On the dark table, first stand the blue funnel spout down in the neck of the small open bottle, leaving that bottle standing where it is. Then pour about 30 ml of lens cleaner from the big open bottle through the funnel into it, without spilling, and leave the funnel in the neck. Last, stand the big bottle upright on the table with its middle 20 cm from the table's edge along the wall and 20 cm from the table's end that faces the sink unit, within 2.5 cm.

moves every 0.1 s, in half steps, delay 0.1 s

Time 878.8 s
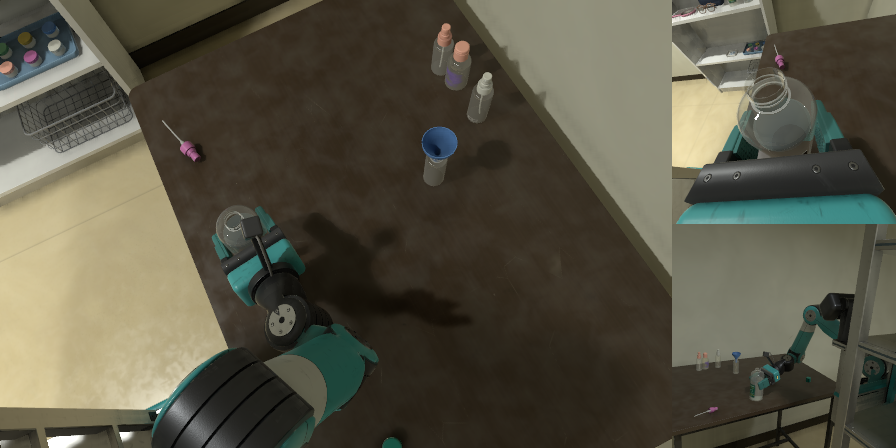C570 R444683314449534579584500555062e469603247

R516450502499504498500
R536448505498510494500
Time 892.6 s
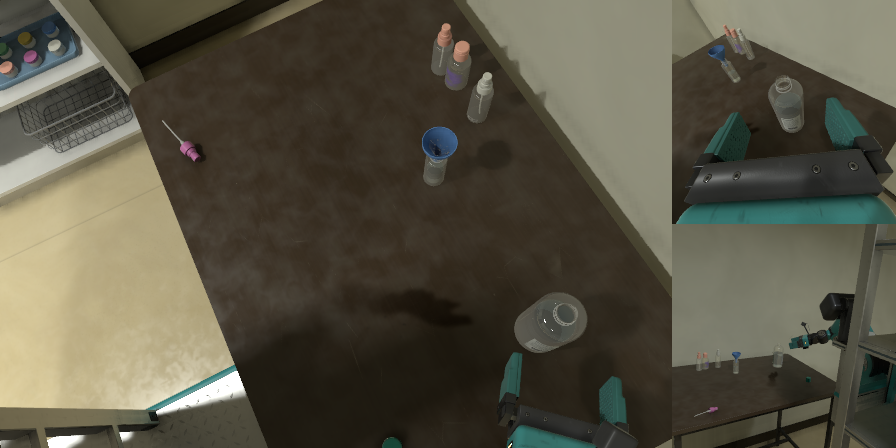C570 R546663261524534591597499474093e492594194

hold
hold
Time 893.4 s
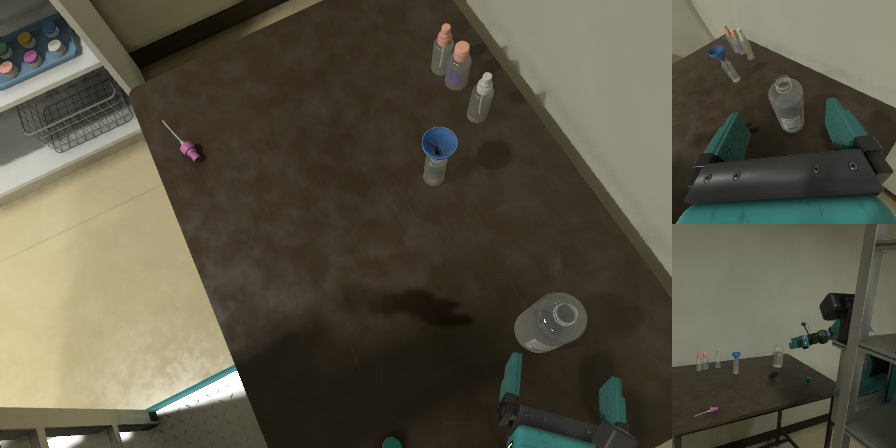C570 R546663261524534591597499474093e492594194

done
